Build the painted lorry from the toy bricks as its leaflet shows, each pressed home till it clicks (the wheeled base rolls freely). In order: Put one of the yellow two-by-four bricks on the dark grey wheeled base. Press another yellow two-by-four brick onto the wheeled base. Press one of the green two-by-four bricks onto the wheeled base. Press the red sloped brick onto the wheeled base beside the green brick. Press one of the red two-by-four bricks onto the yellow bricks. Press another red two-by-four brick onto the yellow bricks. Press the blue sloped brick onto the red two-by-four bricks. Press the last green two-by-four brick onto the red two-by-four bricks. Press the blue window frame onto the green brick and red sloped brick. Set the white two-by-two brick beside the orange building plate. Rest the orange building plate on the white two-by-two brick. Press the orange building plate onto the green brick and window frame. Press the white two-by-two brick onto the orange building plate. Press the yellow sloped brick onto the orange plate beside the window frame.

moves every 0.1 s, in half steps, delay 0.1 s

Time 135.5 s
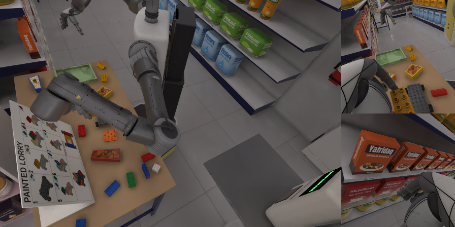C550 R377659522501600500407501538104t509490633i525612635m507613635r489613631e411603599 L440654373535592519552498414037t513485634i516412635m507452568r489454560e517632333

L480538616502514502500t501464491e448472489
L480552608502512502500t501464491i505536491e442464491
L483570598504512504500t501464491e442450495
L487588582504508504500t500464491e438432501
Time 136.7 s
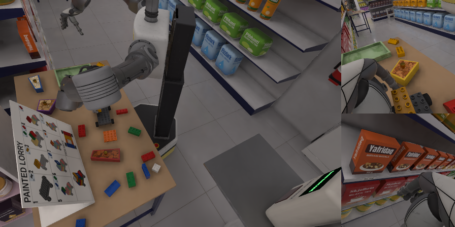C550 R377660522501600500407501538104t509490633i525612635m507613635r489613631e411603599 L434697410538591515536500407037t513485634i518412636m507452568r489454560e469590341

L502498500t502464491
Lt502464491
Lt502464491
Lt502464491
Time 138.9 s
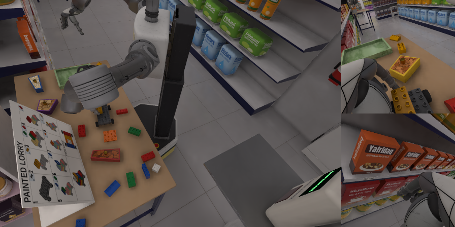C550 R377659522501600500407501538104t509490633i525612635m507613635r489613631e411603599 L434702411536592515540499408037t513485634i519412636m507452568r489454560e467591342

Lt503464491i502536491
Lt503464491
Lt503464491
Lt503464491
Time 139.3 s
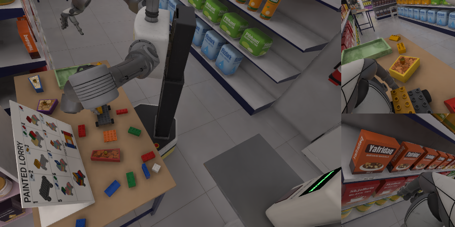C550 R377660522501600500407501538104t509490633i525612635m507613635r489613631e411603599 L435702411536592515540499408037t513485634i518412635m507452568r489454560e466591342

Lt503464491
Lt502464491
L504504498t502464491
L504498498t502464491
L504492500t502464491
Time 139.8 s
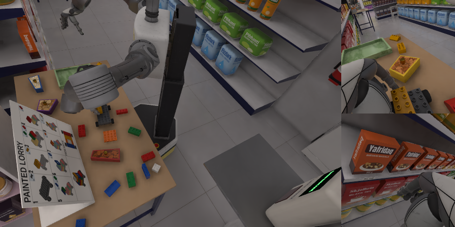C550 R377660522501600500407501538104t509490633i525612635m507613635r489613631e411603599 L435702411536592515540499408037t513485634i518412635m507452568r489454560e467591342

Lt502464491
Lt502464491
Lt502464491
L502496502t502464491
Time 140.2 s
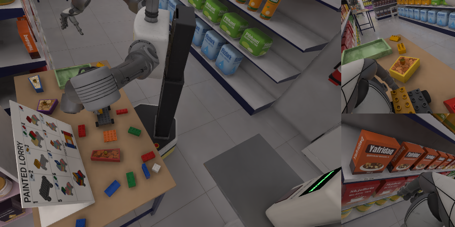C550 R377659522501600500407501538104t509490633i525612635m507613635r489613631e411603599 L435701411536592516540500408037t513485634i517412635m507452568r489454560e468591341

Lt502464491
Lt502464491
Lt502464491
L502494500t502464491
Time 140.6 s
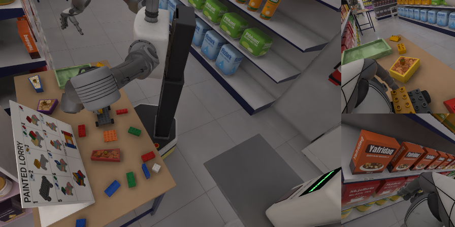C550 R377659522501600500407501538104t509490633i525612635m507613635r489613631e411603599 L435701411536592516540500408037t513485634i517412635m507452568r489454560e468591341

L502492500t502464491
L502496502t501464491
L502502502t501464491
L500504500t501464491
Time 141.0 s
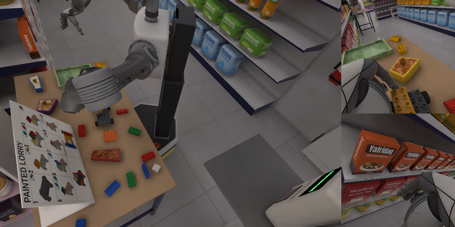C550 R377659522501600500407501538104t509490633i525612635m507613635r489613631e411603599 L435700411536592516540500408037t513485634i517412635m507452568r489454560e469591341

L502502500t501464491
L506500502t501464491
L508500504t501464491
Lt501464491
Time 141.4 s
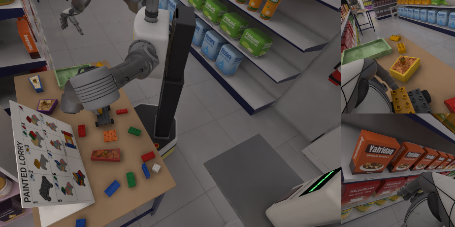C550 R377659522501600500407501538104t509490633i525612635m507613635r489613631e411603599 L435701411536592515540500408037t513485634i517412635m507452568r489454560e468591341

Lt501464491
L502498500t501464491
L500500500t500464491
Lt500464491
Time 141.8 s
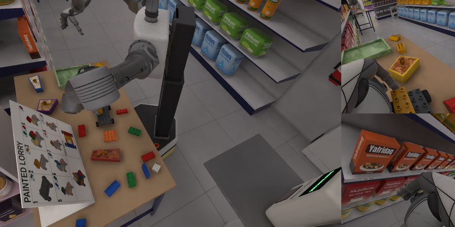C550 R377659522501600500407501538104t509490633i525612635m507613635r489613631e411603599 L435701411536592515540500408037t513485634i517412635m507452568r489454560e468591341

Lt500464491
Lt500464491
L502502500t500464491
Lt500464491
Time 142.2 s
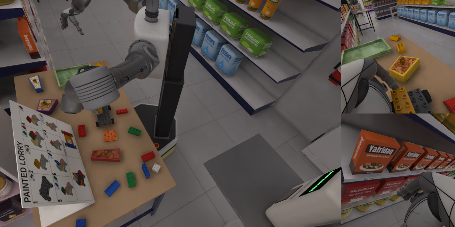C550 R377659522501600500407501538104t509490633i525612635m507613635r489613631e411603599 L435701411536592516540500408037t513485634i518412635m507452568r489454560e467591341

Lt500464491
Lt500464491
Lt500464491
Lt500464491
Lt500464491
Lt499473495i502528495
L502500500t499491499i500510499
L502498500t500501500i500499500
L502496500500500500500
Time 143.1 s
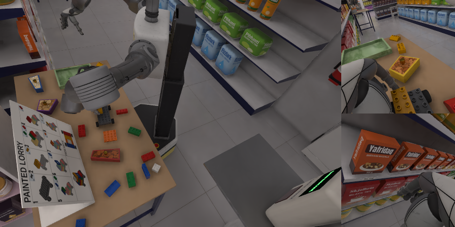C550 R377660522501600500407501538104t509490633i525612635m507613635r489613631e411603599 L435701411536592515540500408038t513486634i518412636m507452568r489454560e467591341

L502494500i500499500
L502484502t500501500
L502472502t500502500i500498500
L502468502t499507500i500494500m500501504r500501503
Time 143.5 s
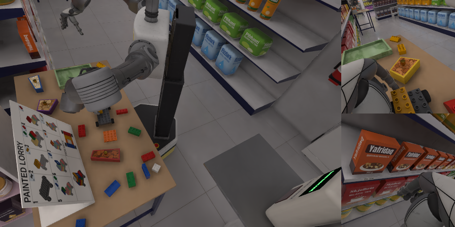C550 R377660522501600500407501538104t509490633i525612635m507613635r489613631e411603599 L435699411536592516540500408041t512488634i518409635m507452568r489454560e469591341

L506470498t498509500i499490500m500501507r500501506
L512476482t499508500m500502508r500501507e587580457
L517486466i499497500m500500507r500501506e615624450
L525496456m500500505r500501505
